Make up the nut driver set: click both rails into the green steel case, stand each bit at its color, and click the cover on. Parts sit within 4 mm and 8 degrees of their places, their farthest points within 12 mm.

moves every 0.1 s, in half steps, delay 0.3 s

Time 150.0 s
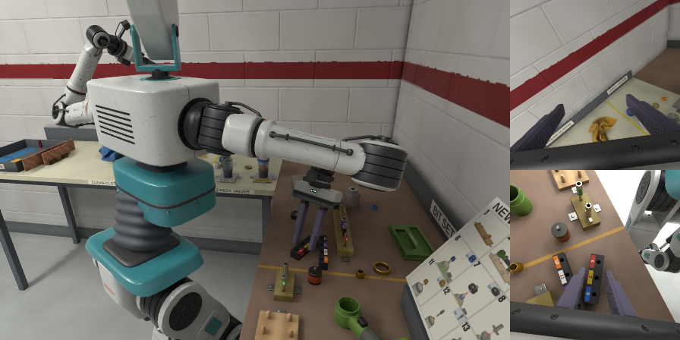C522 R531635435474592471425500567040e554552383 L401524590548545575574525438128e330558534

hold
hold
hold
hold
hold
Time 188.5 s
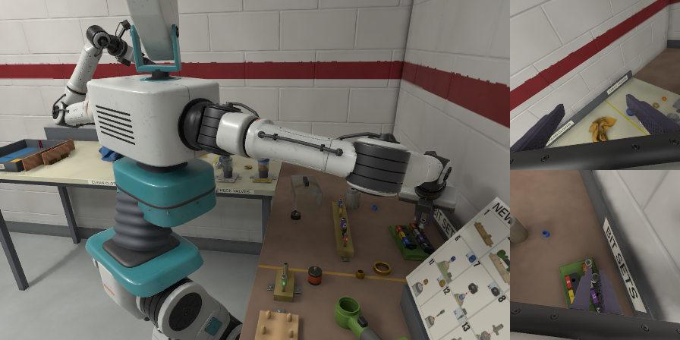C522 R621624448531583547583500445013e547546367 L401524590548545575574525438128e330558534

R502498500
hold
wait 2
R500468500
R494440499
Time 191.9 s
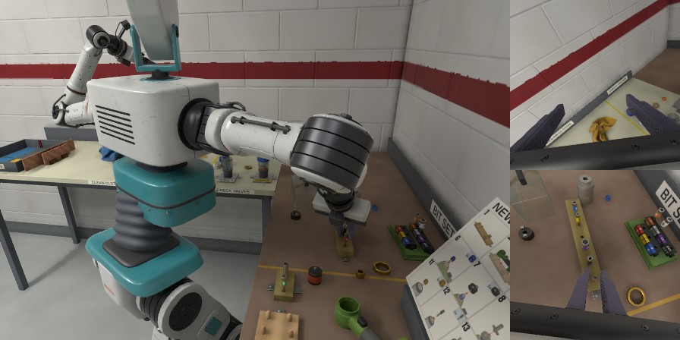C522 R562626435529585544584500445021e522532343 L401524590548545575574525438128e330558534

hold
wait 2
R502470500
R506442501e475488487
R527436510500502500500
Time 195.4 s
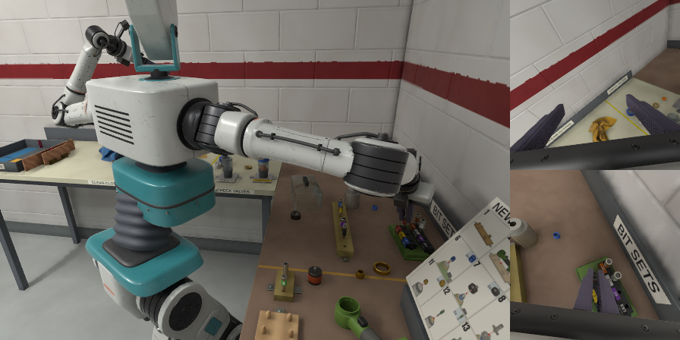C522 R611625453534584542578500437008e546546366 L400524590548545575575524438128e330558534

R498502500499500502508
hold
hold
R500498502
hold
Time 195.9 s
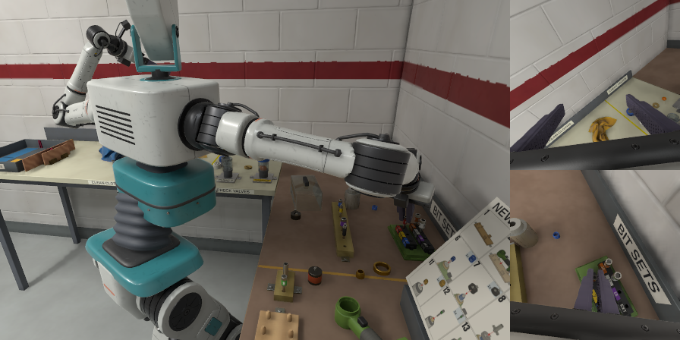C522 R611625453534584542578500437016e546546366 L401524590548545575574525438128e330558534

hold
hold
hold
hold
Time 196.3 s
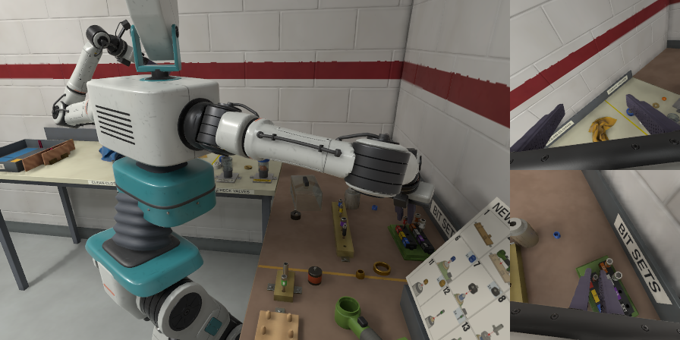C522 R611625453533585542578500437016e546546366 L401524590548545575574525438128e330558534

R500472500
R494444499500500500512
R463448500
R431466504
R413484504
R404496504
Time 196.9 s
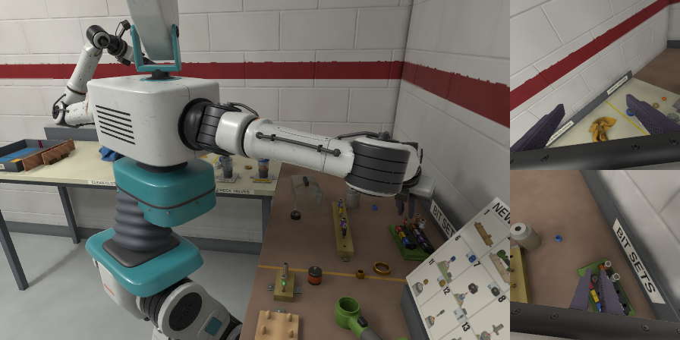C522 R609617453534584542578500437016e544544363 L401524590548545575574525438128e330558534

R402502504
R405504506502500500500
R409508505
R415512505e489500488 Le500502500
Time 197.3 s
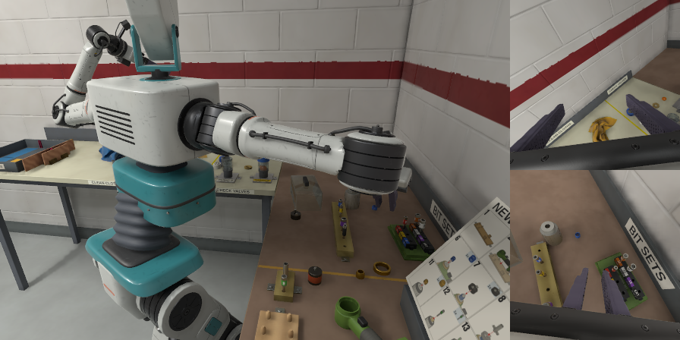C522 R589614454534584541578500437028e539540357 L401524590548545575575525438128e330558534

R433522503500498502500
R454526505
R476520502
hold
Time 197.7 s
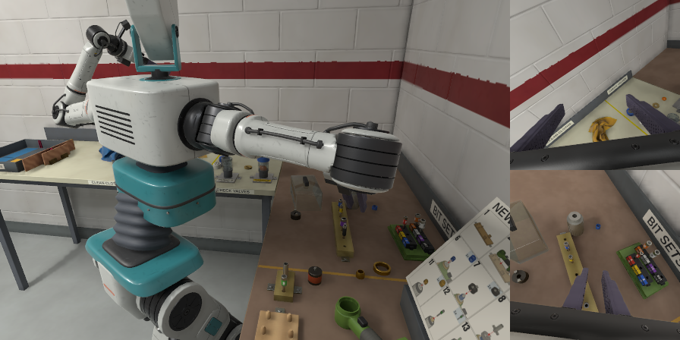C522 R570616455535584542578500437028e537539354 L401524590548545575574525438128e331558534

hold
R502500500502500500500
hold
R500500500
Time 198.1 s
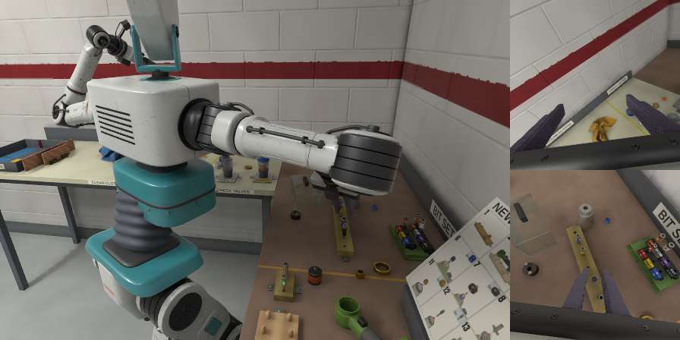C522 R565619455534584543578500438028e537539355 L401524590548545575574525438128e331558534

R500502500
R500516500498500500500
R500532500
R500534500
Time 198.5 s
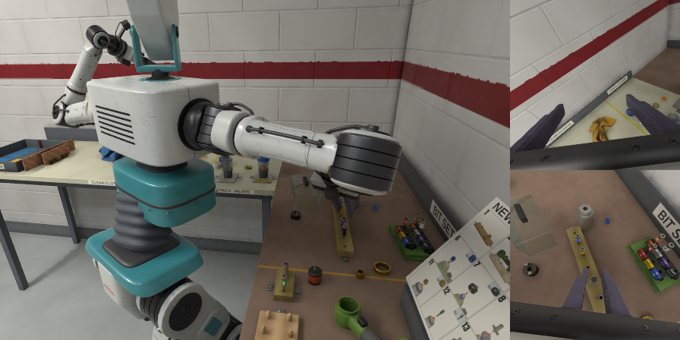C522 R565619455534583543578501438028e537539355 L401524590548545575574525438128e331558534

R500526500
R500514500
hold
hold
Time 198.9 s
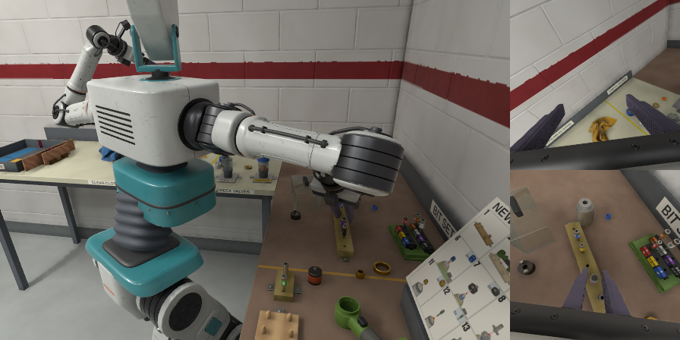C522 R565625455534584543578500438028e539541357 L401524590548545575574525438128e331558534

R500498500498500500472
hold
R500500500500500500500
hold
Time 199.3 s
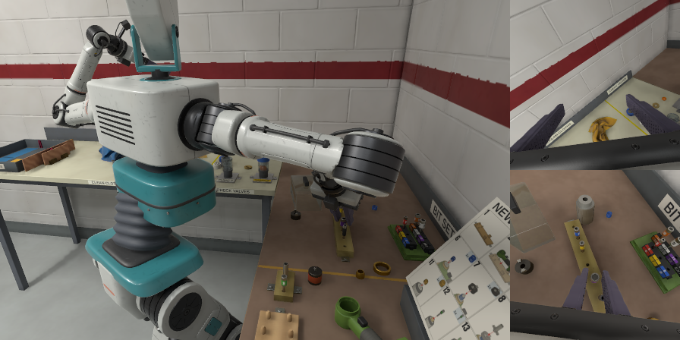C522 R565626455534584543578500438028e539541357 L401524590548545575574525438128e331558534

hold
hold
hold
hold
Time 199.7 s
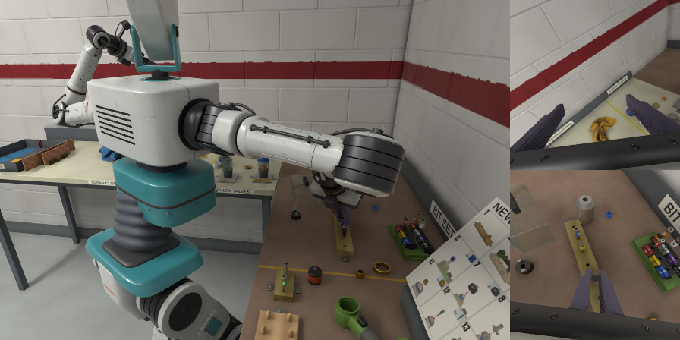C522 R565626455534584542578500438015e539541357 L401524590548545575574525438128e331558534

R500468500
R506438499
R535434490500498500500
R566450483500496500500
R587472478502496500500
R598490473502496500500
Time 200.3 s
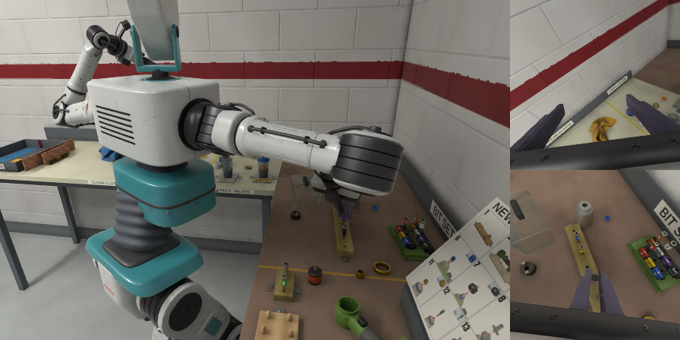C522 R567618455533584542578500438015e536539354 L401524590548545575575525438128e331558534

R602500470500496498500
R600502471500496498500
R600502473500496498500
R600504471500496498500
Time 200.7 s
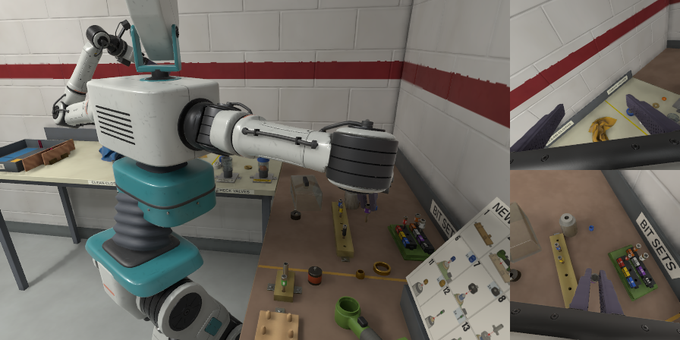C522 R587612449532584544580501440015e536538353 L401524590548545575574525438128e331558534

R592508473500496498500
R581514477500496498500
R558522485
R535528490
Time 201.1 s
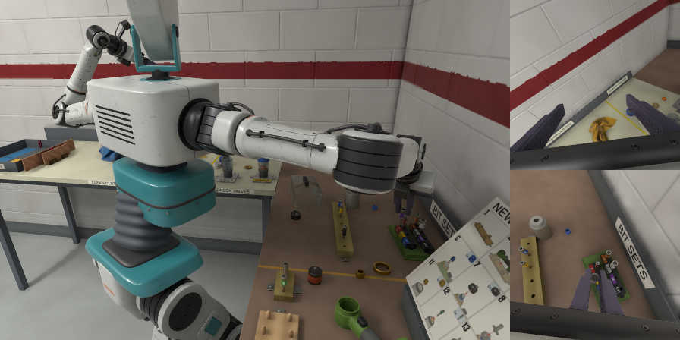C522 R609613443530584545582501443015e540541358 L401524590548545575574525438128e331558534

R515518494
R503506497
hold
hold
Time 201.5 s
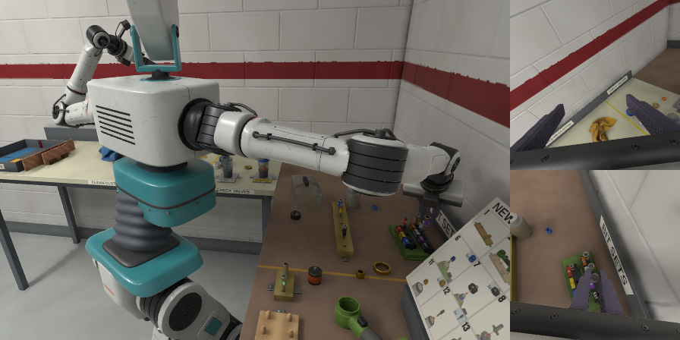C522 R620618440530584545583500444015e544543362 L401524590548545575574525438128e331558534

R500502500
R500504500499498502500
R500512500
R500520502500500500500
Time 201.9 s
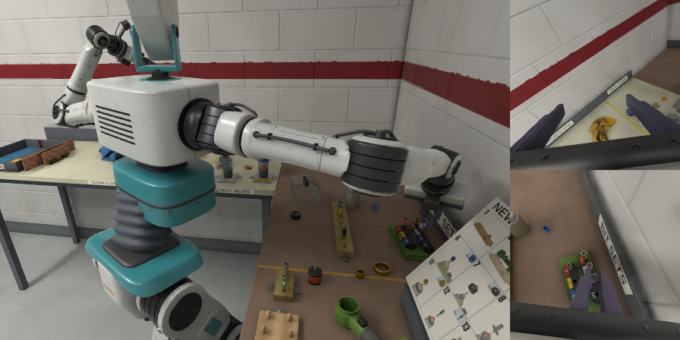C522 R620619440531584545583500444015e544543362 L401524590548545575574525438128e331558534

R498526500
R498526499
R498528499
R498526499
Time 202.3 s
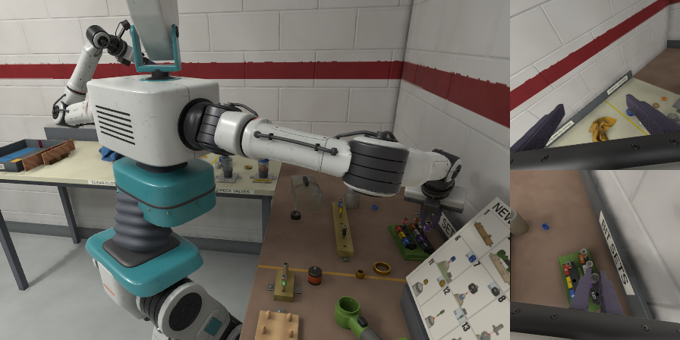C522 R620622440530584545583500444015e544544363 L401524590548545575574525438128e331558534

R497522497
hold
hold
R498512499
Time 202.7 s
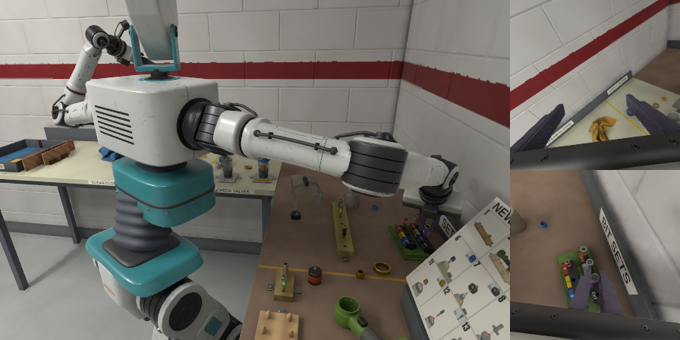C522 R620624440531583546583500444015e545545363 L400524590548545575575524438128e331558534

R500504500497500503510
R500502500499500502508
hold
hold
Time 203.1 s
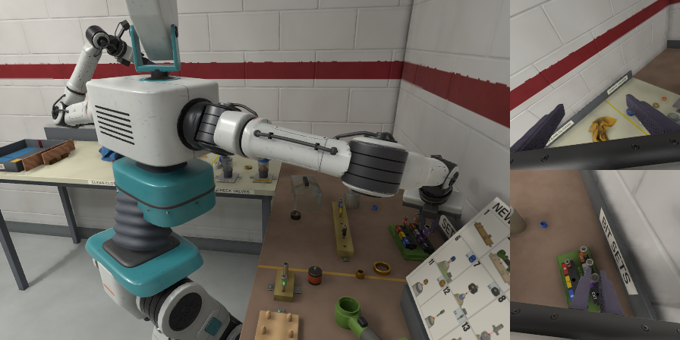C522 R620624440530584545583500444015e545545363 L401524590548545575574525438128e331558534

R500500500
hold
hold
hold
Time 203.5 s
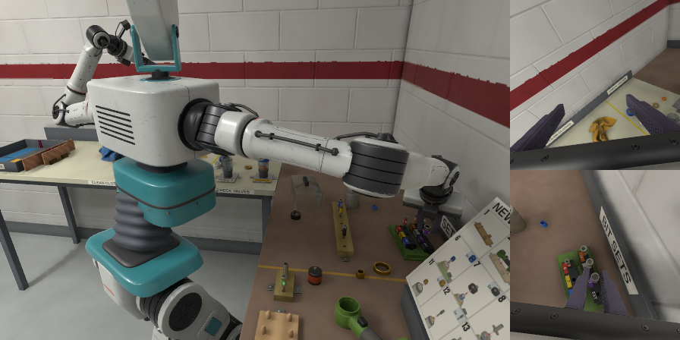C522 R620625439530584545583500444023e545545363 L401524590548545575574525438128e331558534

hold
R500466500
R493438506
R465446525
R433472546500502500497
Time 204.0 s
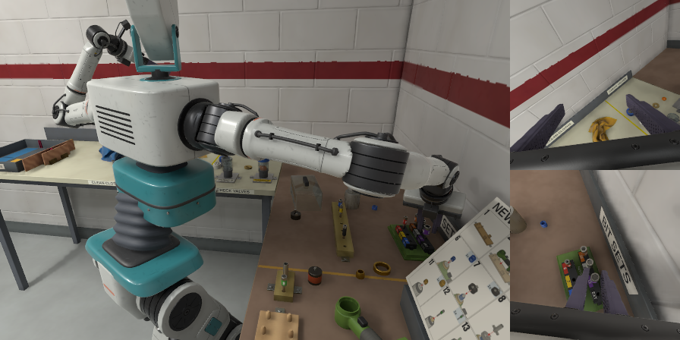C522 R620624440530584545583501444023e544544363 L401524590548545575574525438128e331558534

R419488558500504500500
R415498559500504500500
R413500559500504500500
R413500559502504501500
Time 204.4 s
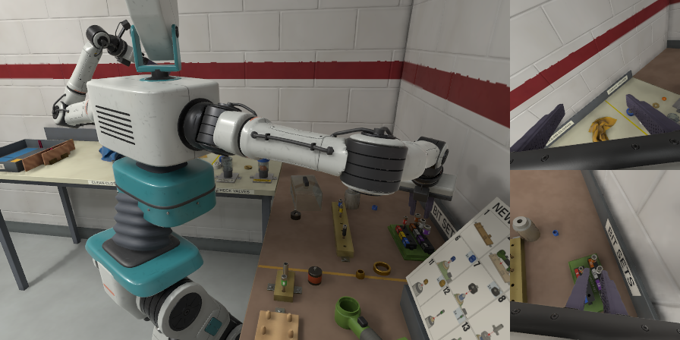C522 R610614447531584544582500443023e542542360 L401524590548545575575525438128e331558534

R413502559502504501500
R415506559500504502500
R419510558e527516535
R424514554500502500500e528516541
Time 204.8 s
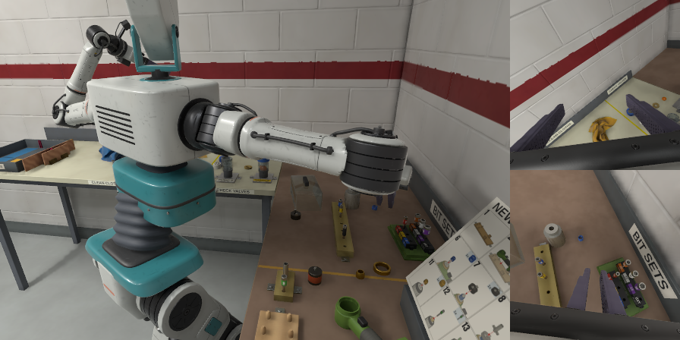C522 R591613460533584544580500441020e543543362 L401524590548545575575525438128e331558534

R438520543502504500500
R455526529
R476520514
hold
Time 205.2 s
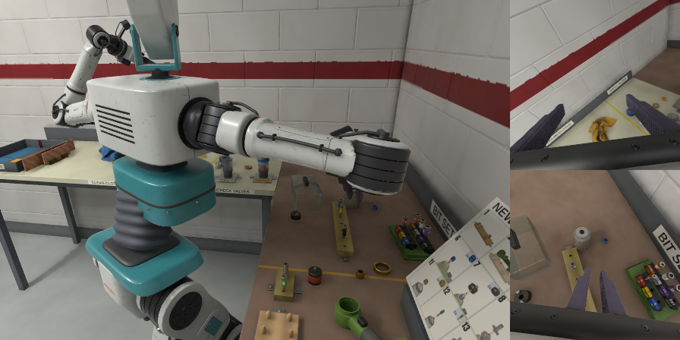C522 R573616472534584543579500439020e549547370 L401524590548545575574525438128e331558534

hold
hold
R502516501
R502532501
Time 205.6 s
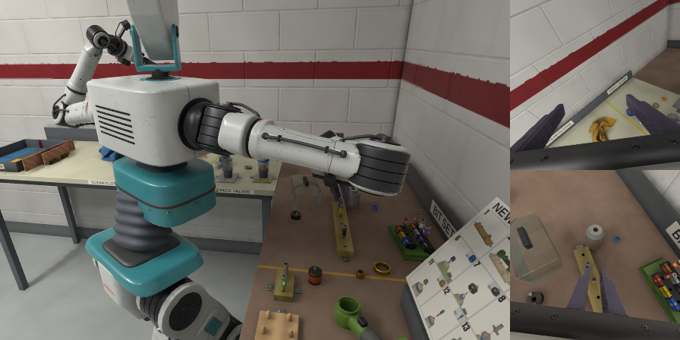C522 R569619475534584543579500438020e550549372 L401524590548545575574525438128e331558534

R500534500500502500500
R500526500
R500514500
R500504498
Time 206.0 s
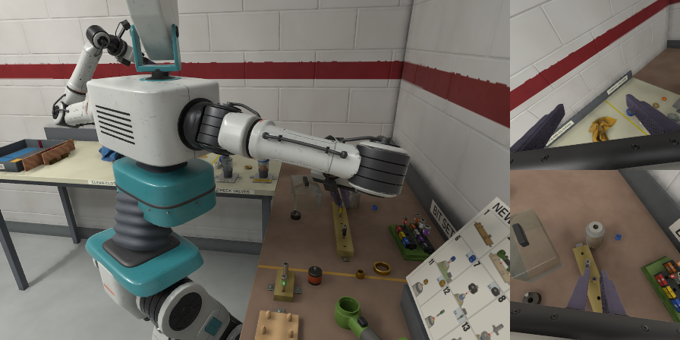C522 R569624475534584543578500438020e550550373 L401524590548545575574525438128e331558534

hold
R500498500498500500479
hold
R500500500500500500500
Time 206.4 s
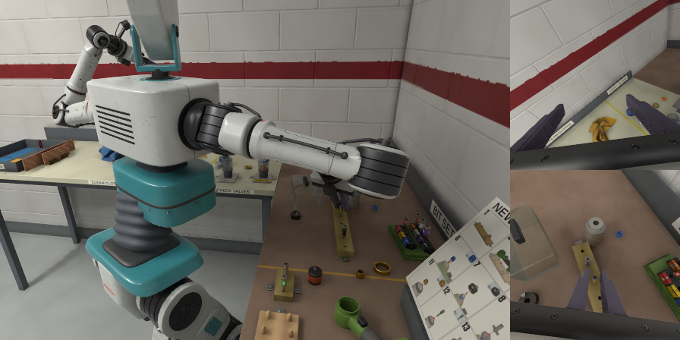C522 R569626475534584543578500437020e550551373 L401524590548545575574525438128e331558534

hold
hold
hold
R500472500
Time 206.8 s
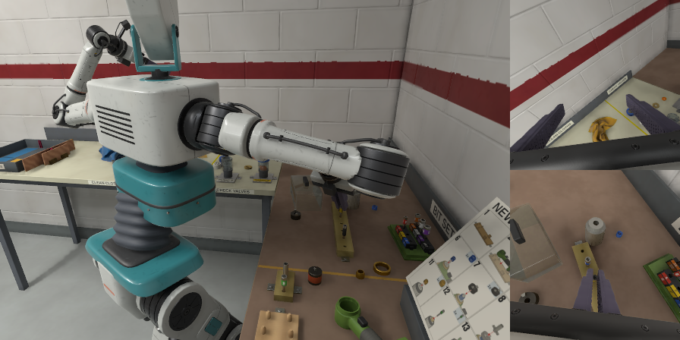C522 R569626475534584543578500437009e550551373 L401524590548545575574525438128e331558534

R505444497
R523436482
R546446467
R565468454
R574490448
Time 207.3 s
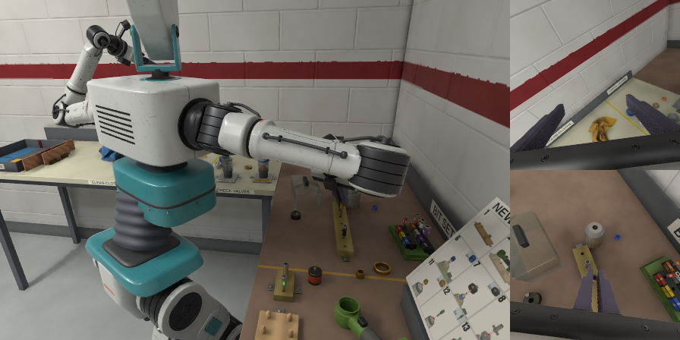C522 R570618474534584543578500438009e549547370 L401524590548545575574525438128e331558534

R580498445
R579500443
R577504441
R577506443
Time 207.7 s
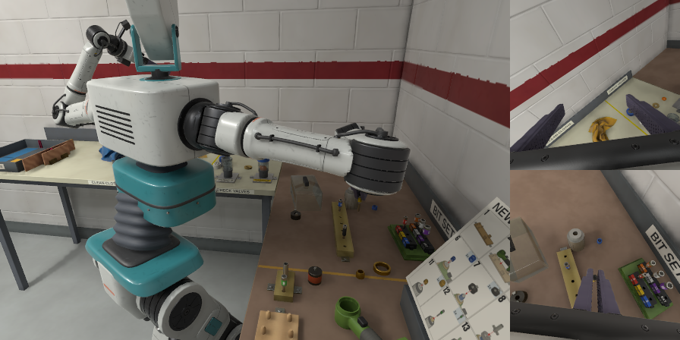C522 R585612464534584543578500438009e544543362 L401524590548545575574525438128e331558534

R570508449
R559514455
R542522468
R525528482
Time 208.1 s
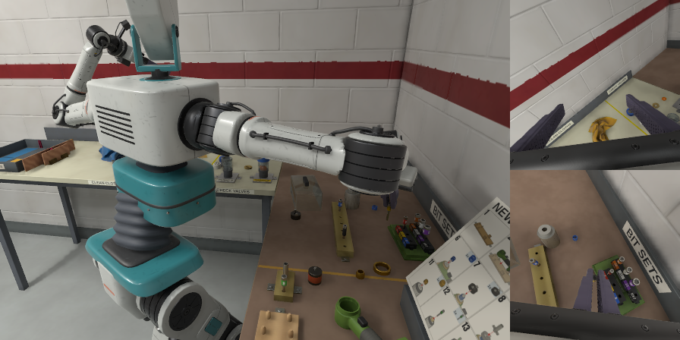C522 R602613451534584543578501438009e541541359 L401524590548545575574525438128e331558534

R511520493
hold
hold
hold
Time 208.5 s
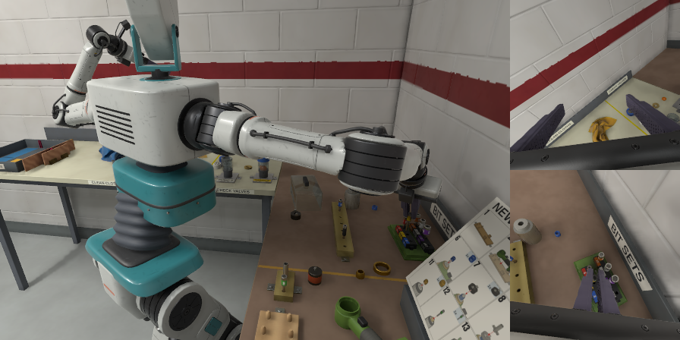C522 R610618445534584543578500437009e542542359 L401524590548545575574525438128e331558534

R498500500
R498504500
R498512500
R498522500
R500524500
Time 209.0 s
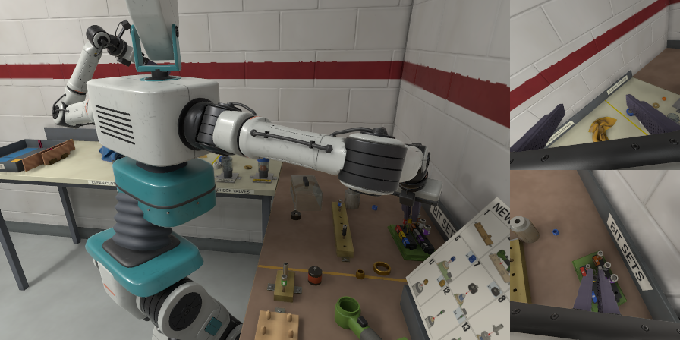C522 R610619445534584543578500437009e542542359 L401524590548545575574525438128e331558534

R498526500
R498528499
R498526499
R497522497
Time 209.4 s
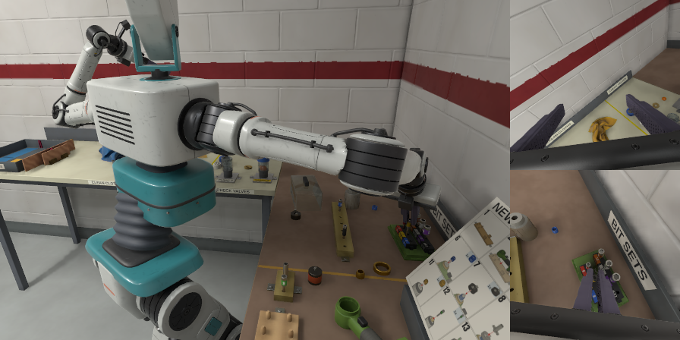C522 R610623445534584543578500437009e542543360 L401524590548545575574525438128e331558534

hold
hold
R498512500
R498502500499498502510
